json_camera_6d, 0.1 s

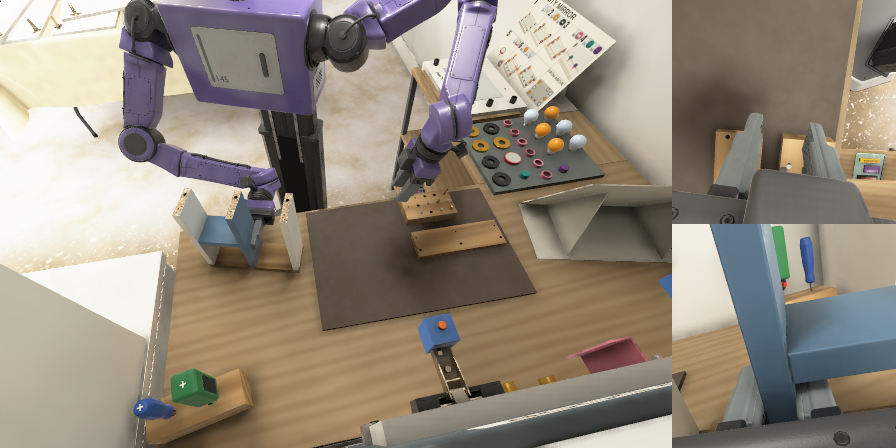R -224 48 815, -8 83 -56, -100 -6 6, 20. L 158 -83 773, -28 55 79, -9 -83 54, 36. Base. Camera 799, -2 -56 -83
{"right": {"position": [-0.224, 0.048, 0.815], "rotation": [-0.012, -0.559, -0.829, -0.996, -0.063, 0.057], "gripper": 0.020}, "left": {"position": [0.158, -0.083, 0.773], "rotation": [-0.955, -0.080, -0.287, -0.094, -0.833, 0.545], "gripper": 0.036}, "base": [0.000, 0.000, 0.000]}

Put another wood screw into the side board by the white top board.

{"right": {"position": [-0.224, 0.047, 0.814], "rotation": [0.000, -0.558, -0.830, -0.997, -0.069, 0.047], "gripper": 0.000}, "left": {"position": [0.223, -0.086, 0.828], "rotation": [-0.986, 0.090, -0.137, -0.152, -0.820, 0.552], "gripper": 0.018}, "base": [0.000, 0.000, -0.001]}
